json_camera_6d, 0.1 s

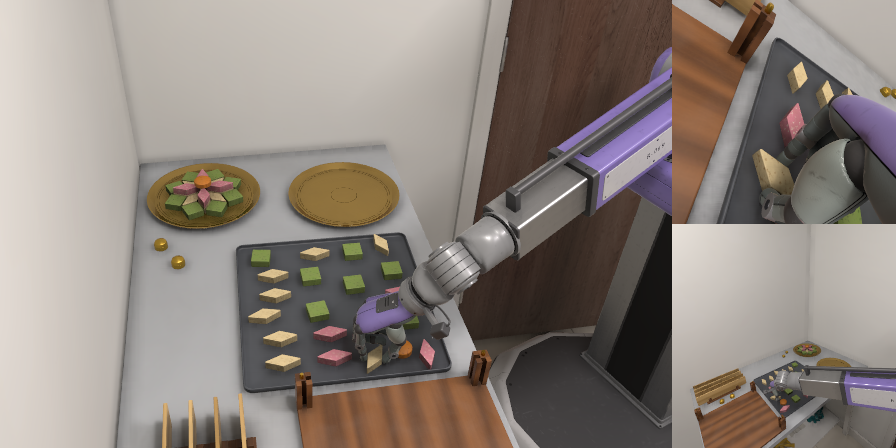R 67 228 1193, -2 79 61, -99 -7 7, 8, tips 15 28 122, 15 66 122, 7 36 87, -9 31 79, -18 32 71. Camera 1753, 2 -79 -61
{"arm": {"position": [0.067, 0.228, 1.193], "rotation": [-0.099, 0.610, -0.786, -0.995, -0.073, 0.069], "gripper": 0.008, "thumb": [0.015, 0.028, 0.122], "index": [0.015, 0.066, 0.122], "middle": [0.007, 0.036, 0.087], "ring": [-0.009, 0.031, 0.079], "little": [-0.018, 0.032, 0.071]}}

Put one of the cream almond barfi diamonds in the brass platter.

{"arm": {"position": [0.067, 0.228, 1.193], "rotation": [-0.099, 0.610, -0.786, -0.995, -0.073, 0.069], "gripper": 0.005, "thumb": [0.015, 0.031, 0.121], "index": [0.015, 0.067, 0.123], "middle": [0.007, 0.036, 0.087], "ring": [-0.009, 0.031, 0.077], "little": [-0.017, 0.032, 0.071]}}
